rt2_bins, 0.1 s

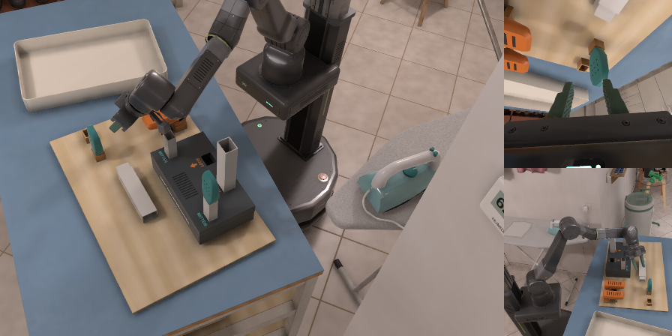R 717 -4 191, 19 -53 -83, 94 33 0, 42. Base. Camera 1171 887 1278, -45 -40 -80, -72 69 6

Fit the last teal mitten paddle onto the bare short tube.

0 132 123 127 135 130 115 158 128 128 128
